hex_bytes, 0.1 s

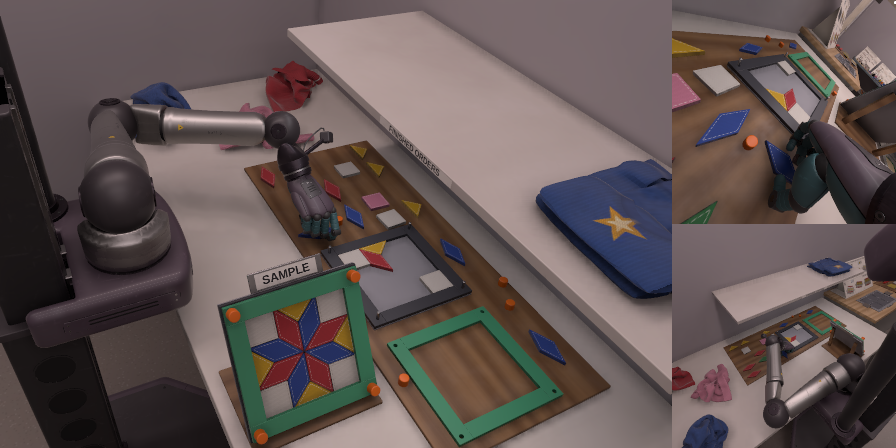R 16 840 978, 0 100 0, 65 0 -76, 23, tips 17 20 107, 16 74 108, 6 44 74, -10 40 66, -21 39 59. Base. Camera 851, 4 64 77, 100 -7 0

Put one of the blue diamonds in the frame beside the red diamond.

800800800800800800C11800800800800800800800800800800800800800800800800800800
